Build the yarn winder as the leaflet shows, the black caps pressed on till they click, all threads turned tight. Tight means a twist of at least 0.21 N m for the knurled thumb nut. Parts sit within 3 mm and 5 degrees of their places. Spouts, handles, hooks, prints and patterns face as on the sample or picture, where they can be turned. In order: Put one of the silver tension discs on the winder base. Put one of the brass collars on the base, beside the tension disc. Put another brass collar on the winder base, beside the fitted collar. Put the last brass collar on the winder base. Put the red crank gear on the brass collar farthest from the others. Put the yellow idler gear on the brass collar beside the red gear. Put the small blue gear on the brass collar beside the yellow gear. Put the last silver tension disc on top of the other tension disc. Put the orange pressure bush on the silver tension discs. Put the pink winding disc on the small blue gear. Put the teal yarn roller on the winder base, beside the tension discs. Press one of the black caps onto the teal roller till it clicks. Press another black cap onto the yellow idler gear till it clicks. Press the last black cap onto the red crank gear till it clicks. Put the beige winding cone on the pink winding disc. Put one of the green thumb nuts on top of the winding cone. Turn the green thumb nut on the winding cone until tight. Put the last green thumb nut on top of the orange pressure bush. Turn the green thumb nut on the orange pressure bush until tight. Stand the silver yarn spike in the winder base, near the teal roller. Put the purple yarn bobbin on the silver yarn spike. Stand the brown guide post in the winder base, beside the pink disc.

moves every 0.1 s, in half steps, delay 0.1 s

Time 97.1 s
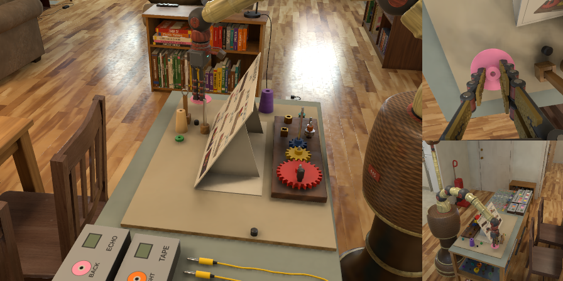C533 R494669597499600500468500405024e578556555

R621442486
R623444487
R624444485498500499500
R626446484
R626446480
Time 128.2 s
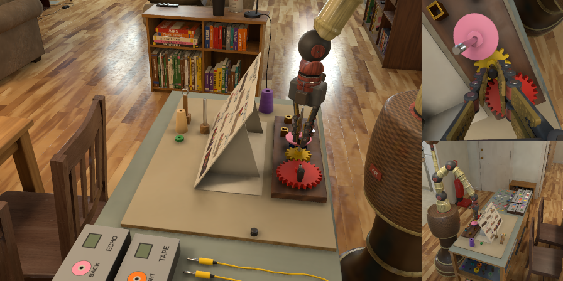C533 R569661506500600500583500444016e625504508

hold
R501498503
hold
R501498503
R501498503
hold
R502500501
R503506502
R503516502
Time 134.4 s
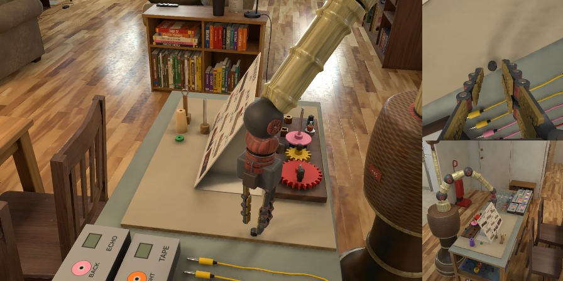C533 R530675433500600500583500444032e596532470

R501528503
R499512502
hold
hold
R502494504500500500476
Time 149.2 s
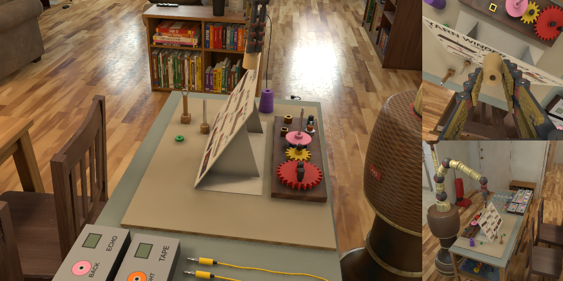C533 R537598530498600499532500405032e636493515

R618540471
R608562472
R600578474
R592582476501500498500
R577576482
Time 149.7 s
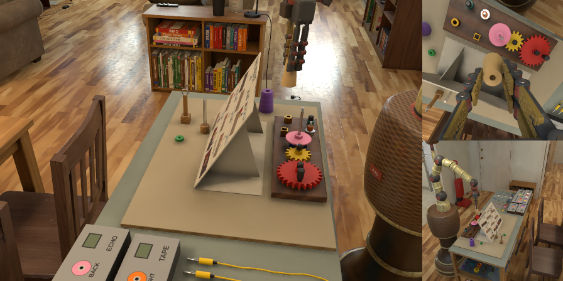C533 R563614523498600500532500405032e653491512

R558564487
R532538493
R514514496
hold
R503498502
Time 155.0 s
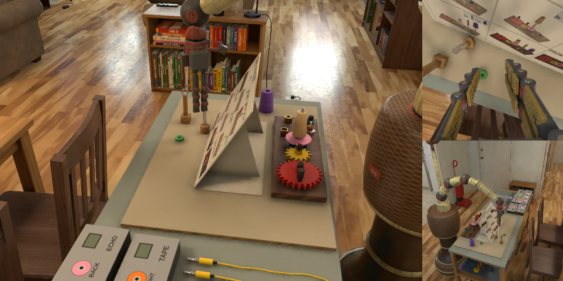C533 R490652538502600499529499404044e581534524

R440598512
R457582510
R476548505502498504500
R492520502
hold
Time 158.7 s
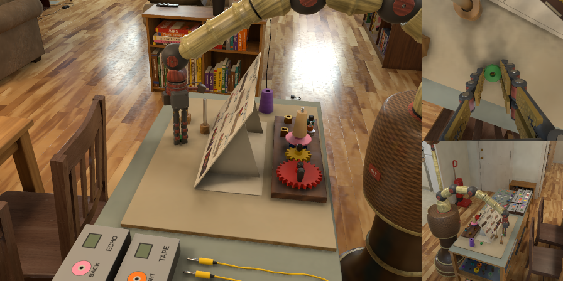C533 R476683541500600499532499405026e567563527

hold
R508468498500496500500
R514436496500490500500
R533398491499476502500
R558384487500460500500
R574378482500448500500
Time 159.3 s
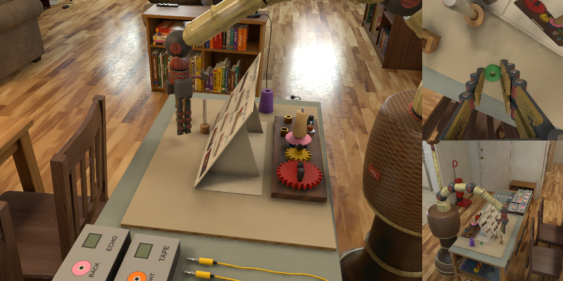C533 R480670540500600499543499410026e571553526

R580382481501440498500
R583386480499438497500
R584388481499438497500
R587388480499436497500
R587388480501436498500
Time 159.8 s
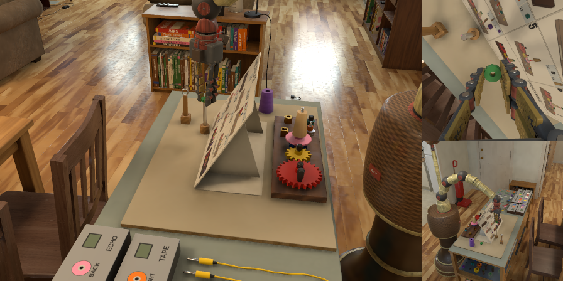C533 R500641536499600499582500443026e590524523

R588386479501434498500
R592392479499434497500
R601402477499432497500
R611420475499428497500
R621452474501426498500
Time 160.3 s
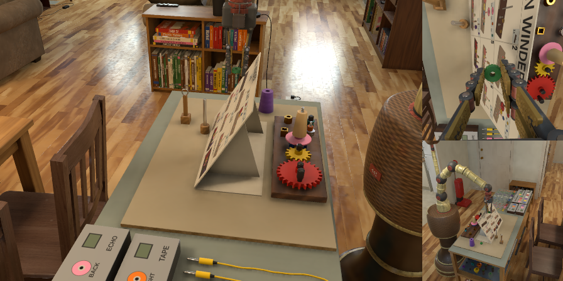C533 R524615531499600499600501498026e616503518

R630488473502424497500
R629530472502426497500
R621558474499428497500
R611580478499432497500
R601586479501438498500
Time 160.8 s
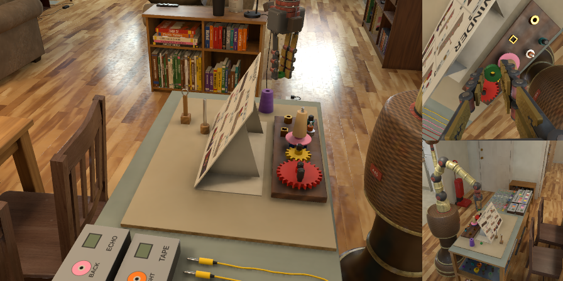C533 R557622524500600499578501563026e643494514

R585582484500448500500
R565568486500460500500
R538542494500478500500
R515516497500492500500
R502500501
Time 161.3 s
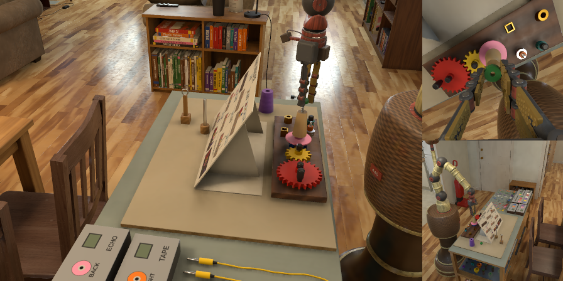C533 R571637521500600500556500583026e646495513

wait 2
R502496501500500500500
R503498499
R504508500
R504518500
R503526502
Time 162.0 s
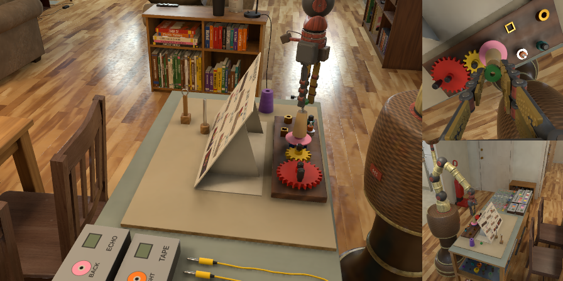C533 R572638521500600500556500583026e644495513

R502524501
R502516501
R502504501
hold
hold
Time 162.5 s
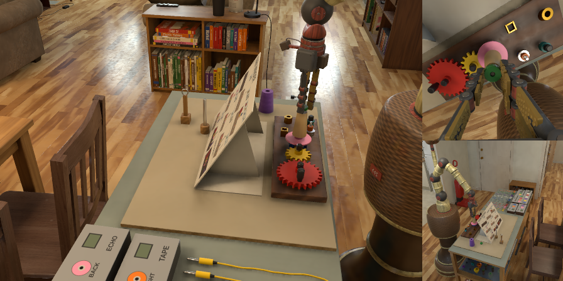C533 R571642521500600500556500583026e642497513

R503500499500546500500
R503500499500594500500
R502500501500620500500
R502500501500624500500
R502500501500624500500
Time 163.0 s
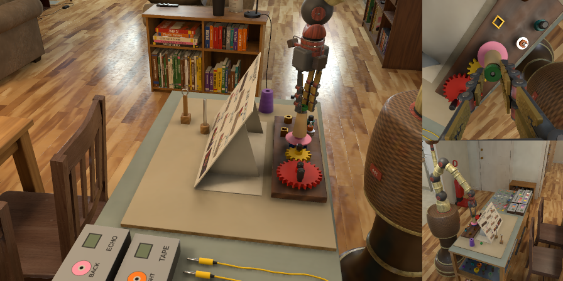C533 R571642521500600500590500544026e642497513

R502500501500624500500
R502500501500624500500
R502498501500624500500
R503498502500624500500
R503498502500622500500
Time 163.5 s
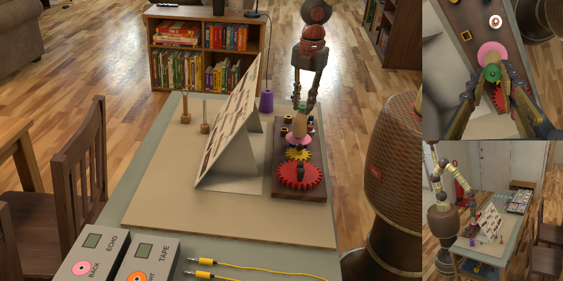C533 R571643521500600500574500433026e641497513

R503498502500622500500
R503498502500622500500
R504498500500622500500
R504498500500622500500
R504498500500622500500
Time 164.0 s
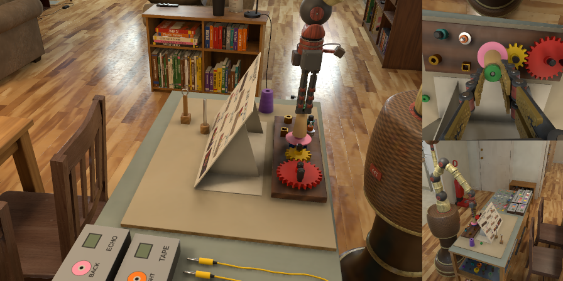C533 R571643522501600500487500401026e641497513

R504498500500622500500
R504498500500622500500
R504498500500622500500
R505498499500622500500
R505498499500622500500
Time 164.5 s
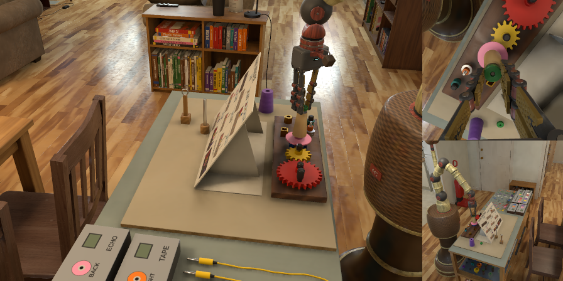C533 R571643522500600499403500474026e641496514

R505498499500622500500
R504498498500622500500
R504498498500622500500
R504498498500622500500
R504498498500622500500
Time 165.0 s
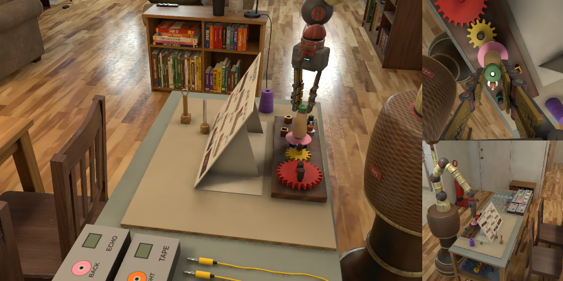C533 R572643522500600500431500573026e642496513

R503498499500614500510
R503498499500574500500
R503498499500530500500
R503498499500506500500
hold
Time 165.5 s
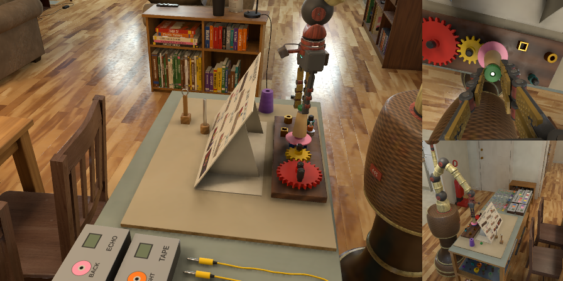C533 R572643521500600500489500599026e642496513

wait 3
R502496501
hold
R501496503
hold
hold
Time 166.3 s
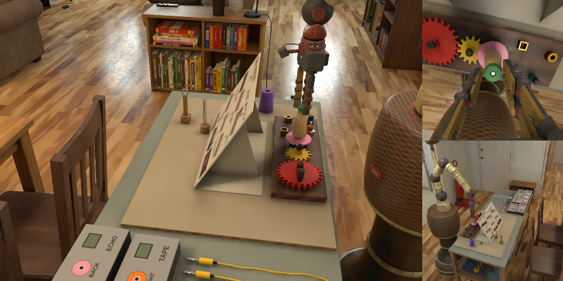C533 R572643521500600500490500599036e641496513

hold
R502496501500452500500
R502496501500404500500
R502496501500380500500
R502498501500380500500
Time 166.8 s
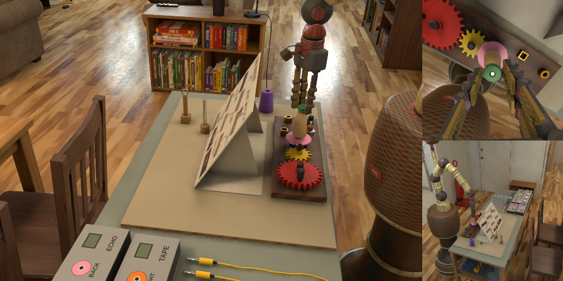C533 R571642522500600500441500581036e642496513

R502498501500378500500
R502498501500378500500
R502496501498378499500
R503496499498378499500
R502498501500378500500
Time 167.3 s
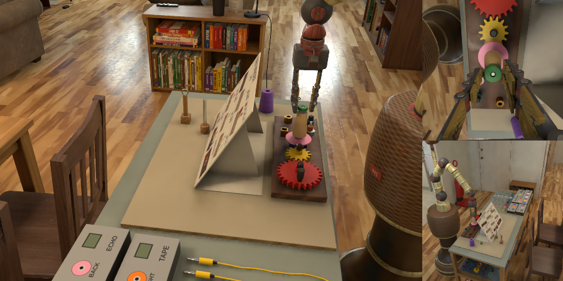C533 R571642521501600499401501487036e641496514

R502498501500378500500
R502498501500378500500
R502496501500378500500
R503496499500378500500
R502496501500378500500
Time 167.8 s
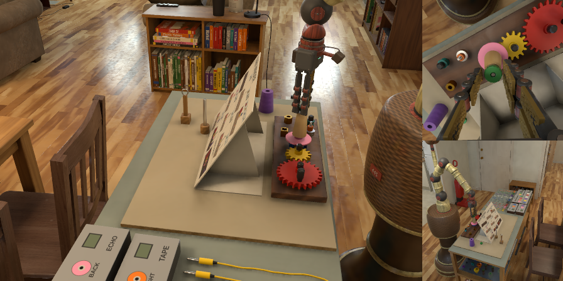C533 R571642521501600500465500406036e641496513

R502498501500378500500
R502498501500378500500
R502498501500378500500
R502498501500378500500
R502498501500378500500
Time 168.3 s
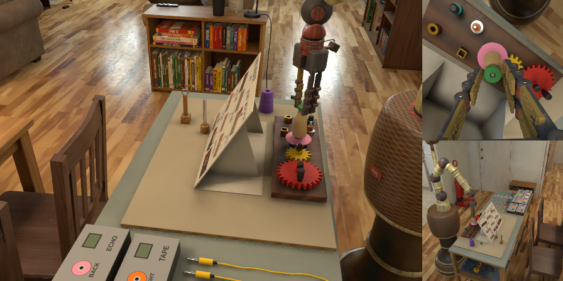C533 R571643522501600500566500425036e641496513

R503496499500378500500
R503496499500380500500
R502496501500380500500
R502498501500378500500
R502498501498386499488
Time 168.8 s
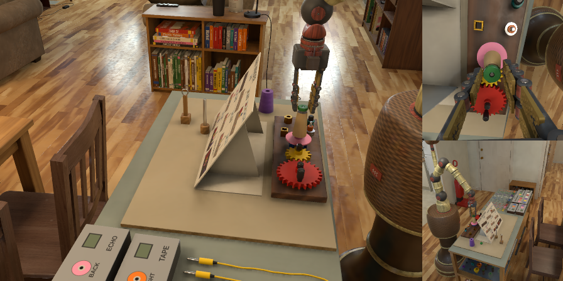C533 R571642522500600500599500511036e641496513

R502498501498426499500
R502496501499470502500
hold
hold
hold
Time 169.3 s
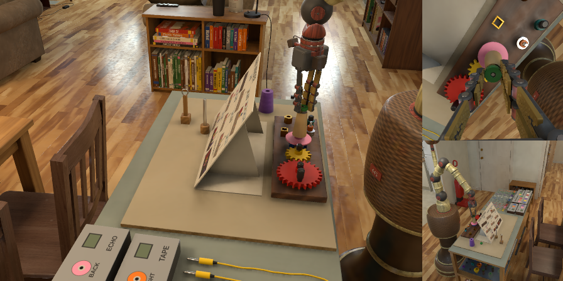C533 R571642521500600499585500552027e641496514

R504498500501508498495
R504498500501548498500
R504498500500592500500
R504498500500618500500
R504498500498624499500
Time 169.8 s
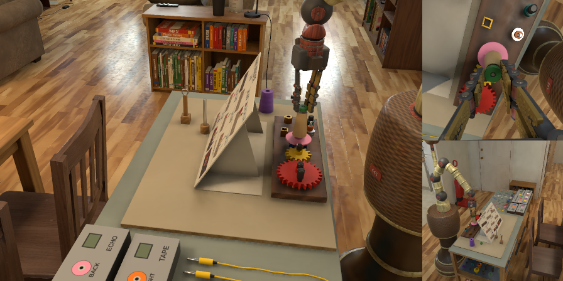C533 R571643521500600500599500513027e641496513

R504498500498624499500
R504498500500624500500
R504498500500624500500
R504498500498624499500
R504498500498624499500
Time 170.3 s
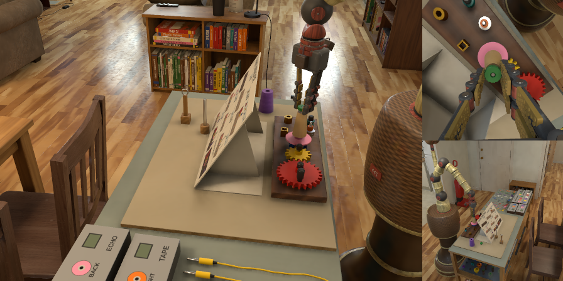C533 R571643522500600500559500419027e641496513

R503498499500622500500
R503498499500622500500
R503498499498622499500
R503498499498622499500
R503498499500622500500
